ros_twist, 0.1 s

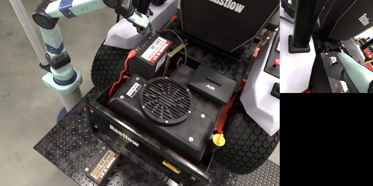R 501 161 1323, 0 -1 -100, 71 70 0, 0, tips 32 78 95, 29 117 118, 5 40 64, -10 38 59, -22 37 55. Camera 859 -480 1929, -23 50 -83, 84 54 9

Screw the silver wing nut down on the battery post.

twist: {linear: {x: -0.008, y: 0.027, z: 0.004}, angular: {x: 0.00, y: 0.00, z: 0.00}}
gripper: {position: 0.000}
thumb: {thumb_x: 0.000, thumb_y: 0.000, thumb_z: 0.000}
index: {index_x: 0.000, index_y: 0.000, index_z: 0.000}
middle: {middle_x: 0.000, middle_y: 0.000, middle_z: 0.000}
ring: {ring_x: 0.000, ring_y: 0.000, ring_z: 0.000}
little: {little_x: 0.000, little_y: 0.000, little_z: 0.000}
